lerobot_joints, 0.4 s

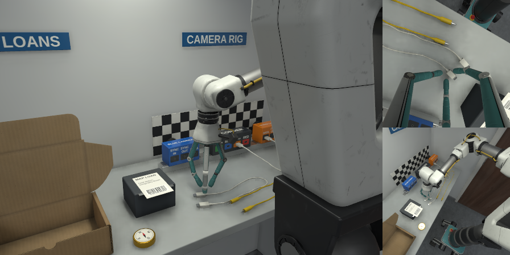R joints 79 36 -110 114 69 -69 -7, 480 -87 35, 1 2 -100, 0 100 2, 27, tips 0 -18 199, 24 14 200, -13 7 199. Torso joints 467. Base. Camera -178 280 481, 85 -41 -33, -43 -90 1
{"j1.pos": 78.7, "j2.pos": 36.1, "j3.pos": -110.3, "j4.pos": 113.9, "j5.pos": 69.0, "j6.pos": -69.0, "j7.pos": -6.5, "grip.pos": 16, "thumb_x.pos": 0.0, "thumb_y.pos": -17.7, "thumb_z.pos": 199.3, "index_x.pos": 23.7, "index_y.pos": 13.8, "index_z.pos": 200.0, "middle_x.pos": -12.8, "middle_y.pos": 7.4, "middle_z.pos": 199.3, "t1.pos": 467.1, "forward.pos": 0.0, "left.pos": 0.0, "turn_left.pos": 0.0}

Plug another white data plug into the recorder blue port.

{"j1.pos": 76.6, "j2.pos": 35.4, "j3.pos": -111.1, "j4.pos": 112.0, "j5.pos": 66.9, "j6.pos": -67.4, "j7.pos": -6.7, "grip.pos": 15, "thumb_x.pos": 0.0, "thumb_y.pos": -18.3, "thumb_z.pos": 199.3, "index_x.pos": 23.9, "index_y.pos": 13.7, "index_z.pos": 200.2, "middle_x.pos": -12.8, "middle_y.pos": 7.5, "middle_z.pos": 199.2, "t1.pos": 467.1, "forward.pos": 0.0, "left.pos": 0.0, "turn_left.pos": 0.0}
